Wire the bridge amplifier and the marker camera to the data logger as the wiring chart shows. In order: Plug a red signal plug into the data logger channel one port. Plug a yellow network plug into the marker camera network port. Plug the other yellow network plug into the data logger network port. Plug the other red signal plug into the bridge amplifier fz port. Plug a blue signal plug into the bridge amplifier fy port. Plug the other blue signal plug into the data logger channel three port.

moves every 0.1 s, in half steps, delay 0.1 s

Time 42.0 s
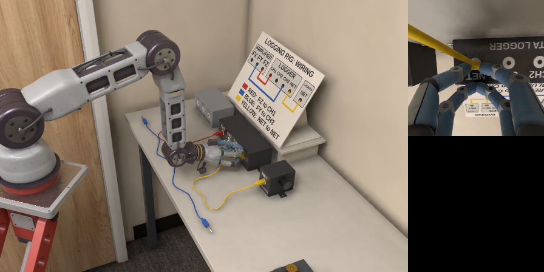C535 R528758589587529539459499591009t519487645i518512644m482505646r482496646e465644560

R498500498
R498500498
hold
hold
R498500498
R496500499
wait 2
R500500498t500513494i500481491m500479489r500521489
R500500500t501500500i500499500m500499500r500501500
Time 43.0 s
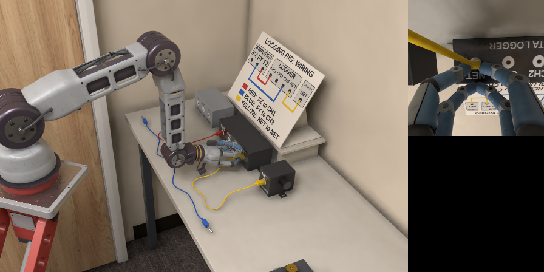C535 R528758589588528539459499591010t519486645i518512645m482505646r482495646e465645560

R500500500t500499500i500501500m500501500r500499500
hold
Rt500500499m500500499r500500499
Ri500500499m500500499r500500499
Rt500495500i500504500m500504500r500496500
Rt499491501i500508501m500509500r500491500
Ri500508501m500512500r500488500
Rt499497501i500504501r500490500
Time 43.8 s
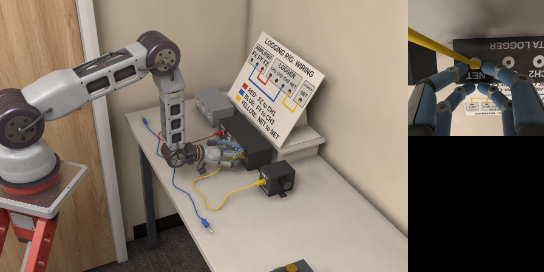C535 R528757589588528539460499591022t519479646i518518645m482511646r482490647e465645560

R498496500500498500500t500501501i500500501
R490468500497484505500t500502500
R479442506494470511500t500503500
R464448532492464512500
R452472565492464510500
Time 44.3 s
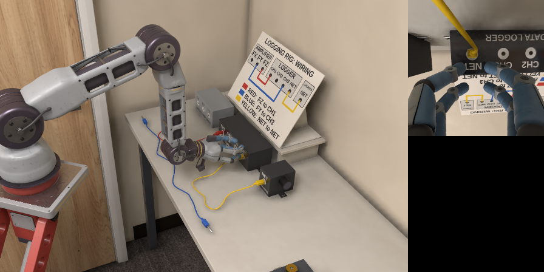C535 R526751590582532548450500587027t518478646i518521647m482520646r482480647e465636555

R446488584492466510500
R444496589492470510500
R445500591492470510500
R445500591491470508500
R445498591491470506500
